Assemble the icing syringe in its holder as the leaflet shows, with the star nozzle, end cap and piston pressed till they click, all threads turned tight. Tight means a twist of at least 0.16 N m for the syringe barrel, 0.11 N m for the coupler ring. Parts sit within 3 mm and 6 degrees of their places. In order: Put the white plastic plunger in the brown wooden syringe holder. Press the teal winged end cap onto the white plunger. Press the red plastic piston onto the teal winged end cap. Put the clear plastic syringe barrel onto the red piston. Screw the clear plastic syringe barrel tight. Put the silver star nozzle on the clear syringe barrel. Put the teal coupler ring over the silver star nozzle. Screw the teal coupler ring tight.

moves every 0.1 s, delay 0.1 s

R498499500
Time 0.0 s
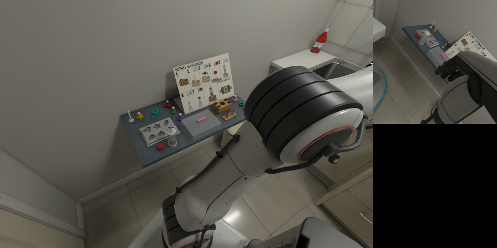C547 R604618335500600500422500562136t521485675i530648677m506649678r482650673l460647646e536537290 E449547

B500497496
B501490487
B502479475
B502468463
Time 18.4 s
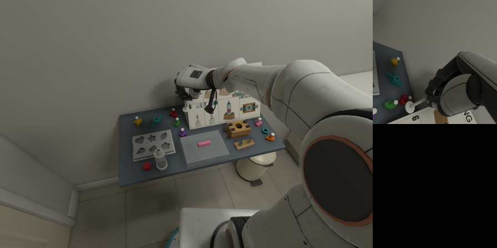C550 R506620394491591540417471547000t521556676i534575678m509572677r486560582l469558575e541528261 E502550

R556505494499506499500
R556506494499507499500
R555507495499507498500
R554509495499506498500
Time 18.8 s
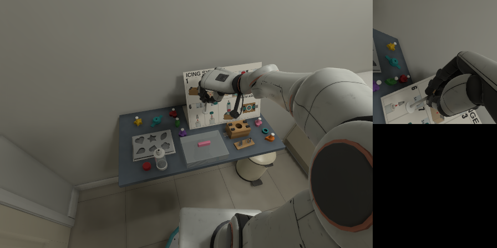C550 R530622392494591541421471554000t521556676i534575678m509572677r486560582l469558575e541528260 E502550

R555511494499506499500
R554513494499507499500
R552516495499507499500
R551519495499506499500
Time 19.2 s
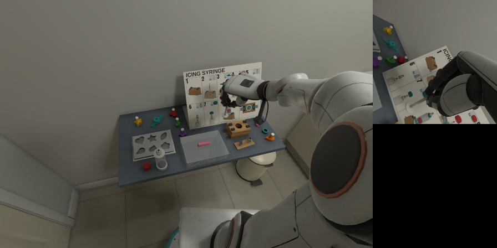C550 R553627389499591541427471562000t521556676i534575678m509572677r486560582l469558575e544529265 E502550

R543521496500506499500
R531523497500505499500
R516518498499503499500
R506509499
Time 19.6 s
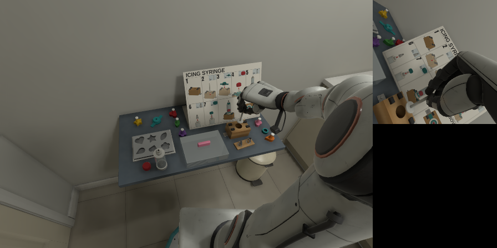C550 R568635388501591541431471566000t521556676i534575678m509572677r486560582l469558575e547529270 E502550

R501501499500501499500
hold
R499500499500500499500
hold
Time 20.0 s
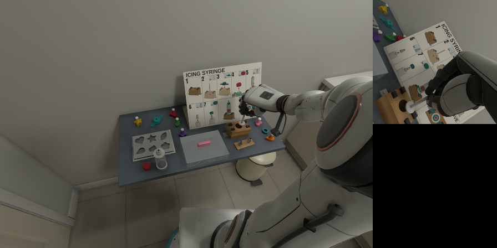C550 R570637388502591540432472568000t521556676i534575678m509572677r486560582l469558575e548529271 E502550

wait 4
R500500500
hold
hold
hold
R499502499500500502500
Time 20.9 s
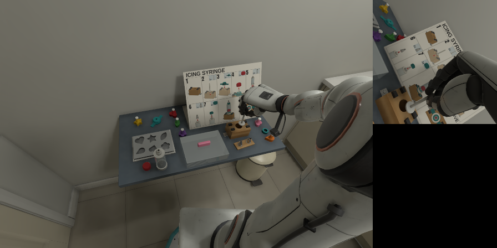C550 R570638388503591540432472567000t521556676i534575678m509572677r486560582l469558575e548529271 E502550

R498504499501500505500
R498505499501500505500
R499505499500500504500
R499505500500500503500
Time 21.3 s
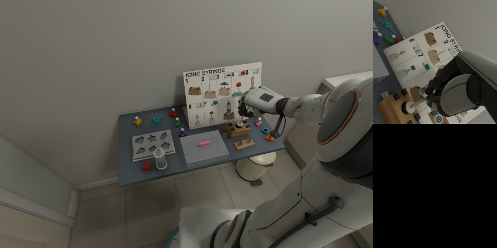C550 R569640388497591541434468567000t521556676i534575678m509572677r486560582l469558575e550530273 E502550

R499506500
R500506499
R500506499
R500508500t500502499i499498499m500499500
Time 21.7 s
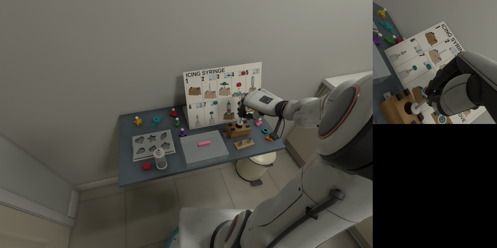C550 R569642388496591541434467567000t522559676i534573678m509572677r486560582l469558575e551530275 E502550

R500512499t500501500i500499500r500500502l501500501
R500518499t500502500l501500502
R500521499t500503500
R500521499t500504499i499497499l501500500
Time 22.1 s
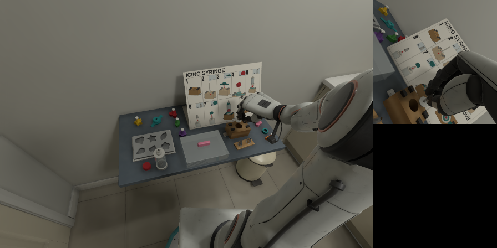C550 R569649388496591541434466567000t522558676i534573678m509573677r486560584l469558576e554532279 E502550

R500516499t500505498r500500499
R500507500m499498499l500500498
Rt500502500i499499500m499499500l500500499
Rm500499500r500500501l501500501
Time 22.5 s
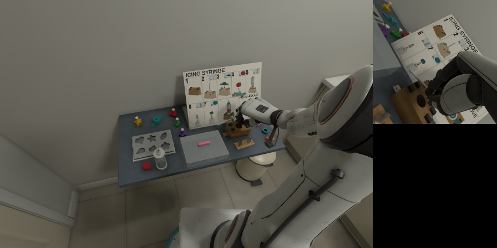C550 R569654388496591541434467567000t522559676i534573678m509572677r486559583l469558575e556533282 E502550

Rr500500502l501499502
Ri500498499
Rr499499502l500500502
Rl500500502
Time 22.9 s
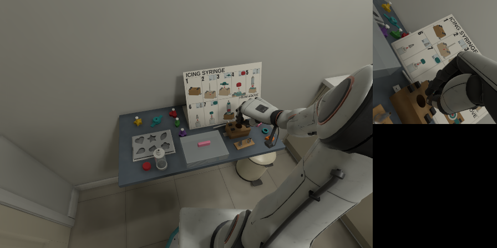C550 R569654388496591541434467567000t522558677i534573678m509572678r486559585l470557577e556532282 E502550

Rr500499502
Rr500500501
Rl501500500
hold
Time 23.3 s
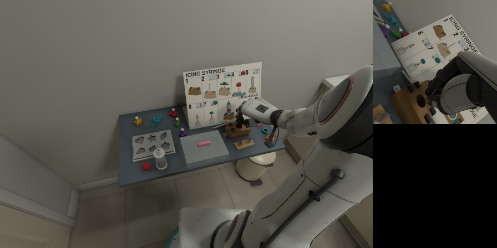C550 R569654388496591541434467567000t522558677i534573678m509572678r486558587l469557579e556532282 E502550

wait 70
R498499500500501500500
R492496502498503500500t500501499i500500499m500501499r500500501l501500501
R484492505497505500500t500497500i500505500m500506500r500500503l500500502
R478491509495508500500t500492500i500511501m500510500r500498505l501498504
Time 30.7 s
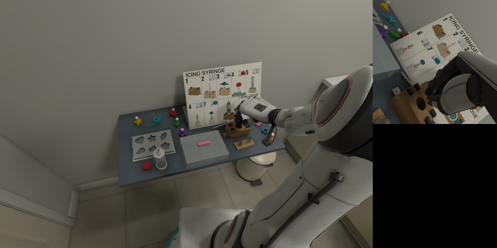C550 R567653389497592539436468570000t522558676i534573678m509573677r486558587l470557579e555532281 E502550

R473494511494510500500t500491501i500510501m500510501r500498505l501498504
R472498513495510500500i500506500r500500503l501499503
R472502513495510500500t500497500r500500502l500500502
R473507513495510500500
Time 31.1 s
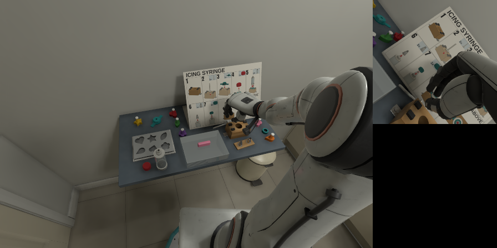C550 R555652394502595531447475581013t522550677i534584678m509584678r486557593l470555584e549530277 E502550

R477512512495510500500r500500501
R482519510495510499500
R487523506496509499500
R493520501497508499500
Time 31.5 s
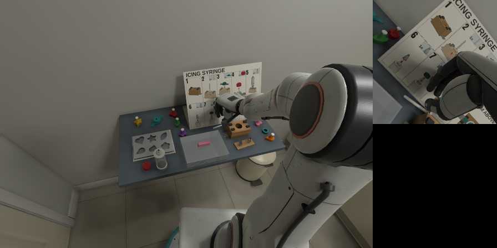C550 R546660398507598520462484591014t522549677i534584678m509584678r486557594l470555585e546531282 E502550

R497515499498506499500
R500507499
hold
R501499499500500500500
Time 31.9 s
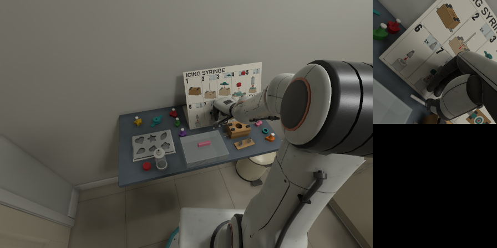C550 R545664398509598518466486593014t522549677i534584678m509584678r486557594l470555585e545532285 E502550

hold
hold
R501505499
R501510498499500500500
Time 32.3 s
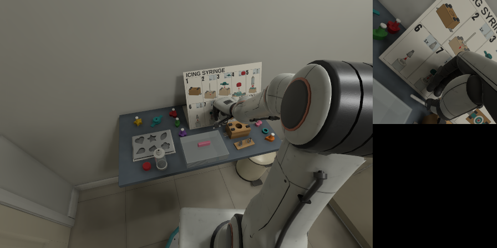C550 R545664398509598518467486593014t522549677i534584678m509584678r486557594l470555585e545532285 E502550

R502512498498501500500
R502512498
R501511498499500499500
R501509498
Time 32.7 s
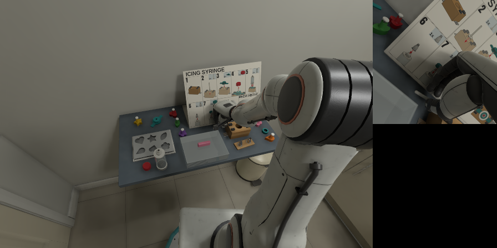C550 R546670397509598516467488594013t522549677i534584678m509583678r486557594l470555585e546533288 E502550

R501507498m500502500
R501506497
hold
R500501499m500502501
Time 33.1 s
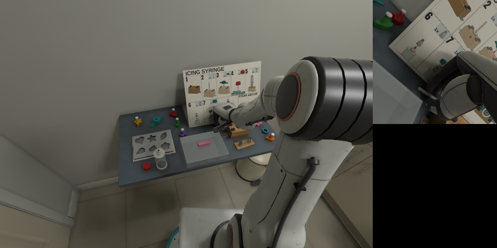C550 R546672397510598516467488594013t521549676i534584678m509584677r486557594l470555585e546534291 E502550

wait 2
R500500499500499500500
R500499498500498500500
R501499497500497500500t500498501
R501499496500496500500m500499500
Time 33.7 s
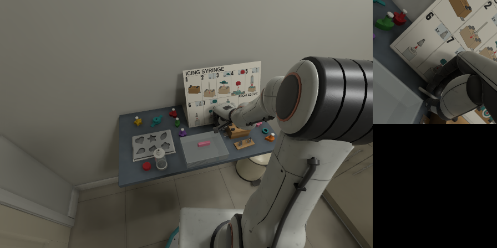C550 R546672396510598516466489593014t521550676i534584678m509585678r486557594l470555585e546534290 E502550

hold
hold
R501500500
R500500501
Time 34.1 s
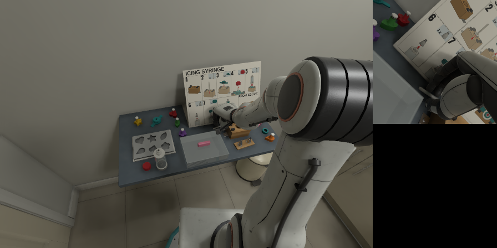C550 R546672395509598516462489592014t521549677i534584678m509584678r486557594l470555585e547534290 E502550

R500501501
R500502500t500499500
hold
hold
R500500500t500504500i500497500m500497500
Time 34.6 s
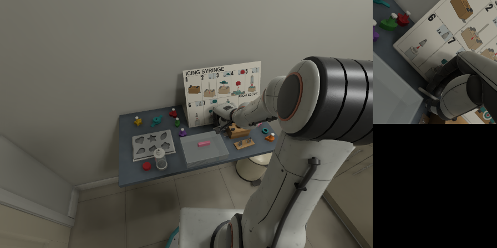C550 R546672396509598516462489592015t521548677i534584678m509584678r486557594l470555585e547534290 E502550

R500499500t500506500i500495500m500494500
Ri500495500
Rt500506500i500495500m500494500
Rt500505500i500495500m500494500
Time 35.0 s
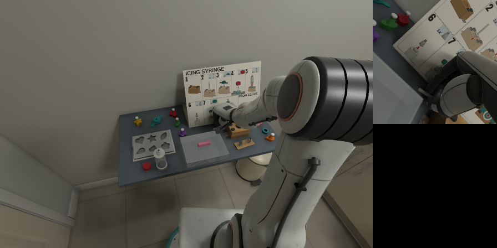C550 R546672396509598516462489592005t521553677i534580678m509579678r486557594l470555585e547534290 E502550

Rt500501499i499499499m500499499
Rt501505498i499498499m500499498r500500498l501501498
Rt501507497i499498499m500499498r500500496l501501496
Rm500498499r500500496
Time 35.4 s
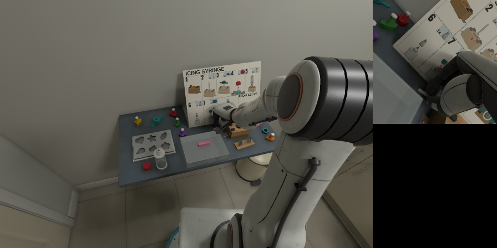C550 R546672396509598516462489592001t521555677i534578678m509577678r486557593l470555584e547534290 E502550

Ri499497499m500497499r500500496l501501496
R500498500r500500496l501501497
R500496500r500501496l500501497
R500494500t500504499i500497499r500501496l500501497
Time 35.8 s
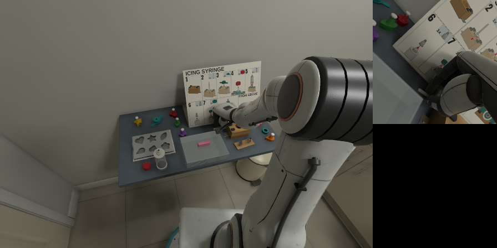C550 R546672396509598516462489592000t521557676i533577678m509576677r486557588l470557579e546534290 E502550

R500492500r500501496l500501497
R500491500l500501497
R500491501r499502498
R500494500t500502500r499502498
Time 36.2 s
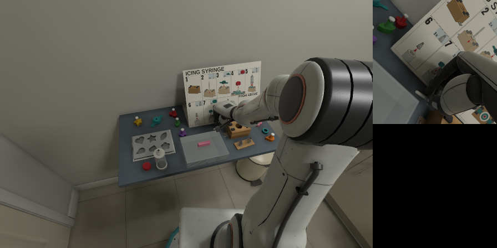C550 R546669396509598516462489592000t522559675i533575677m509575677r486558583l470558575e546533288 E502550

hold
hold
Rt500503499m499498500
R501500500t500500499i500499500m499500500
R505501500t500497500i500502500m500502500r500499502l501499502
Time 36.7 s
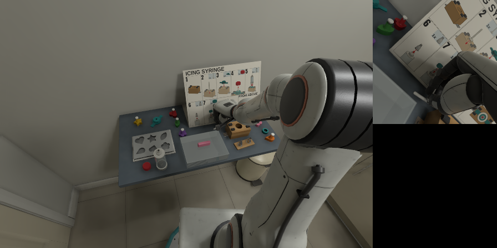C550 R546668397509598516462489592000t522560676i533575677m509575677r486560582l469559574e546533287 E502550

R508502499t500493501i500505500m500506500r501496505l500499502
R506502499t500491502i500508501m500508501r500500507l501498508
R502503499t500493501r500499505l500499505
R500504499r500500503
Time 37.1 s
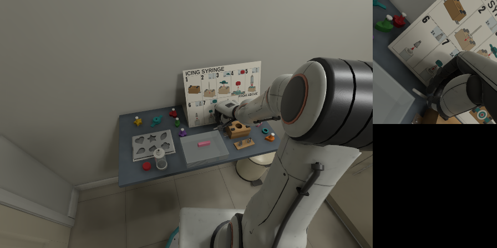C550 R548669397509598516462489592006t522553676i533580678m509580677r486557587l469557578e547533288 E502550

R500506499r500500503l500500502
R500506498r500500503
R500505498r500500503l500500502
R501502498r500500503l501500502
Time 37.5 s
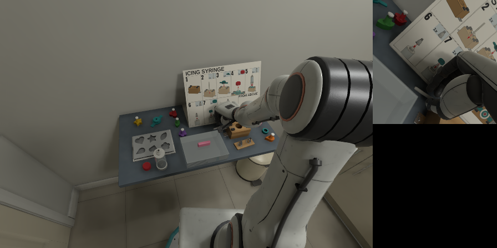C550 R548672396509598516462489592012t522550677i533583678m508583678r486557592l469556582e547534290 E502550

R501501498499500500500r500500502
R501500497l501499501
R501499496
hold
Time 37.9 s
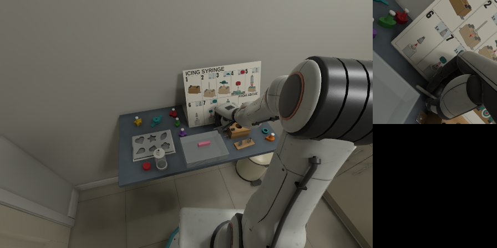C550 R548672396509598515462490592012t522550677i533583678m508583678r486557594l470556584e547534290 E502550

R500499498499500500500
R499500500498500499500
R499501502497500499500
hold
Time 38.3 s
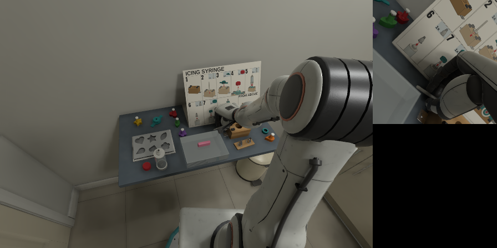C550 R548672395510599513462492592012t522550677i533583678m508583678r486557594l470555584e547534291 E502550

R500501500499500499500
hold
hold
Rt500499500
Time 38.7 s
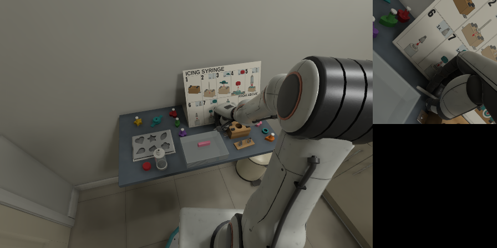C550 R548673396511599511462494592012t521550677i533583678m508583678r486557594l470555584e547534291 E502550

hold
Rt500502500i500496500m500497500
Rt500504500i500494500m500495500
Ri500494499m500495499
Rt500505500i500493500m500494500
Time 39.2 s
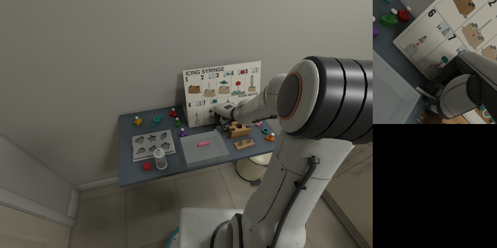C550 R548673396511599511462494592005t521552677i534578678m508579678r486557594l470555584e547534291 E502550

Rt501500500i500495500
Rt501502499i500499499m500500499
Rt501507498i499499498m500500498r500500497l500500498
Rt501507498r500500496l501500496
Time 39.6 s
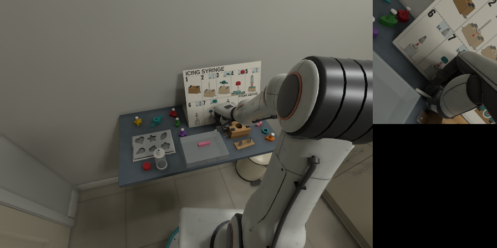C550 R548673396511599511462494592004t521552677i534577678m509578678r486557593l470555584e547534291 E502550

Ri499498499m500498499r500500496
R501500500i499497499m500497499r500500496l501501496
Rr500500496l500501496
R500499500r500500496
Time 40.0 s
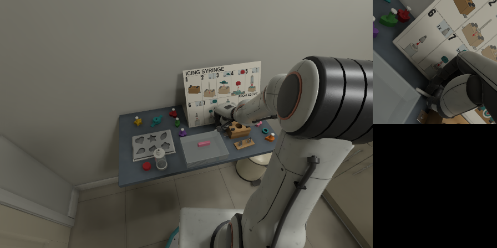C550 R548673396511599511462494592003t521553676i533577678m509578678r486557588l470556578e547534291 E502550

R500497499r499501496l500501497
R500495500500500500500
R500492500
R500490501r500502498l500501499
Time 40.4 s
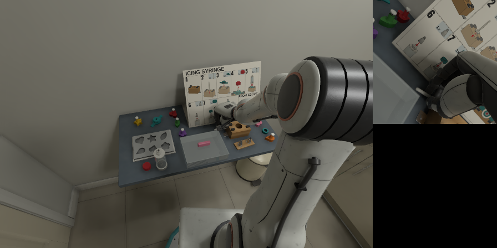C550 R548671396511599511462494592003t521553676i533577678m509578678r486558584l470557576e547534290 E502550

R500489501
R500493500
hold
hold
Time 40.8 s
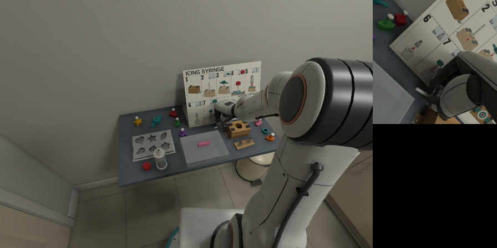C550 R548668396511599511462494592003t521553676i533577678m509578678r486559582l469558575e546533288 E502550

R500490501500501502500
R501481502499502505500
R503474502498503508500
R505475500498504511500
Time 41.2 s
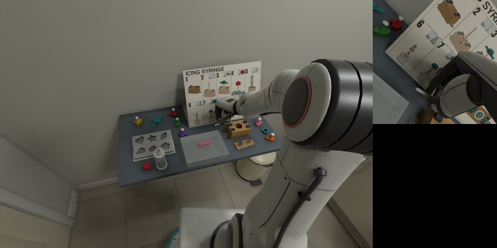C550 R548663397506599510464493593003t521553676i533577678m509578678r486559582l469558575e546533286 E502550

R508475498498505514500
R509478496497506516500
R510483495496506516500
R511486495497506515500
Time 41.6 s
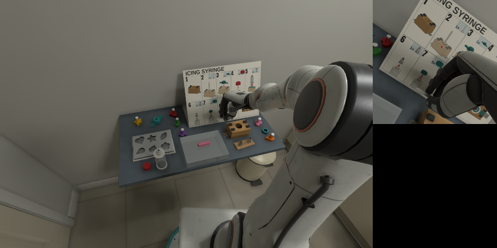C550 R550652396482598506475490596003t521553676i533577678m509578678r486559582l469558575e549532282 E502550

R512490494497506515500
R513492493497506516500
R513495493497506516500
R512498493497505516500
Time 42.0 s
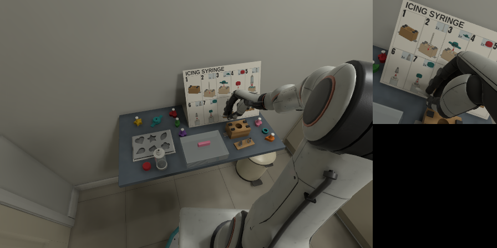C550 R554648393463593505486489598003t521553676i533577678m509578678r486559582l469558575e552532283 E502550

R512499494497505516500
R512501494497506515500
R512502494497506515500
R511503495497506515500
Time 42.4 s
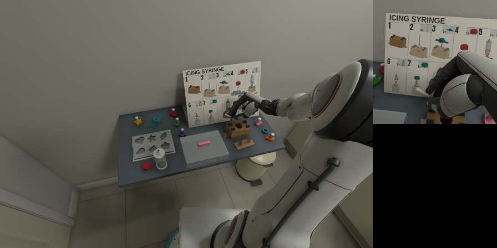C550 R559647391440580505498492600003t521553676i533577678m509578678r486559582l469558575e560535288 E502550

R510504496497505514500
R508504497498504513500
R506503498498504510500
R504502498499503507500
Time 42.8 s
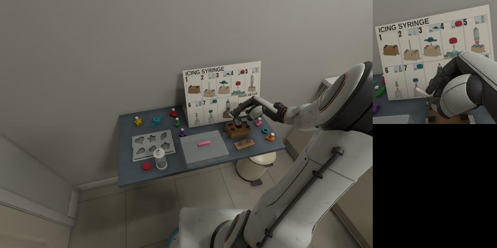C550 R561648390427568507505495600003t521553676i533577678m509578678r486559582l469558575e565538292 E502550

hold
hold
R500499500
R500499499499500500500
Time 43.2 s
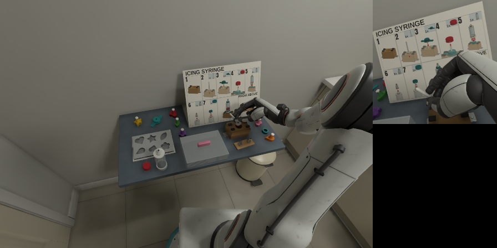C550 R562649390425565508507496600003t521553676i533577678m509578678r486559582l469558575e567539293 E502550

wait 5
R499500499
hold
hold
hold
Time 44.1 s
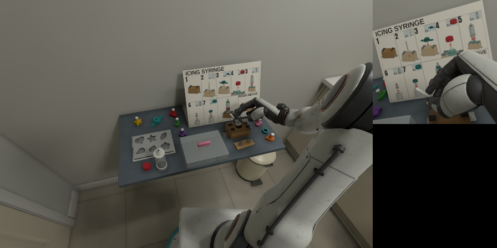C550 R562649390424565507507497600003t521553676i533577678m509578678r486559582l469558575e567539293 E502550

R501501499499499500500
R503504499498499500500
R503506500498499500500
R501507499499500501500t500505499i500497499
R501507499
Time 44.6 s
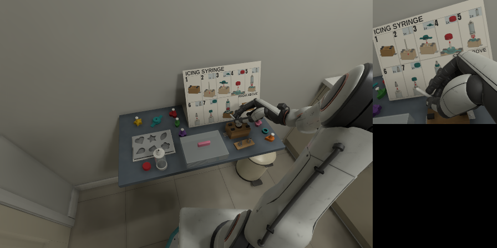C550 R563651389424565505506500600003t521553676i533577678m509578678r486559582l469558575e569541295 E502550

R501508499500501501500
R501508499500501502500
R500507499
R500504500
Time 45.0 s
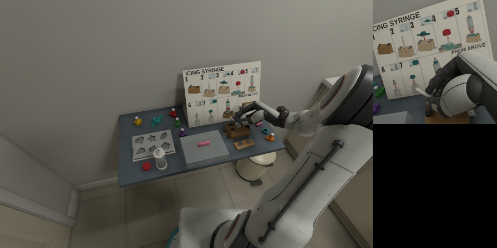C550 R563654389423563505507500600003t521553677i534577678m509578678r486559582l469558575e570542297 E502550

R500501499
R500499499500500500500
hold
hold
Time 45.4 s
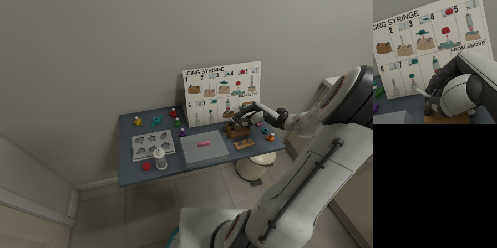C550 R563655389422563506507500600003t521553677i534577678m509578678r486559582l469558575e571543298 E502550

R501500499500500502500
R502501499500500504500
R503503499501500506500
R504504499501500508500
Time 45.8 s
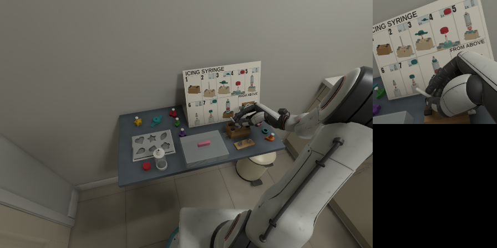C550 R564656389419559506507500600003t521553677i534577678m509578678r486559582l469558575e574545299 E502550

R504504499501500509500
R503504499501500508500
R502503499500500506500
R502502499500500505500
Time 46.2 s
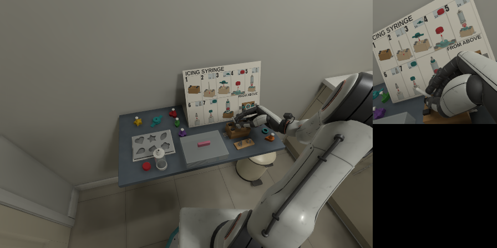C550 R565657389413549506507500600003t521553677i534577678m509578678r486559582l469558575e579550303 E502550

hold
hold
hold
Rt500503499i500499499m500499499
Rt501500500i500500501m500499500
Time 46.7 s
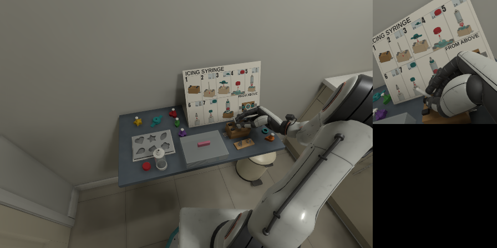C550 R566657389412547506507500600003t521553677i534577678m509578678r486559582l469558575e580551304 E502550

Rt500499500i500501500m500501500
Rt500498500i500502500m500502500
Rt500498500m500503500
Rt500497500i500503500m500503500
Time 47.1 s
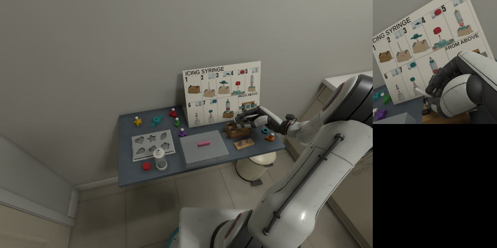C550 R566657389412547506507500600006t521551677i534578678m509579678r486559582l469558575e580551304 E502550

Rt500493500i500509500m500508500r500499503l501498503
Rt500495500r500499504l501498505
Rr500496508l500499505
Rr500497509l500500504
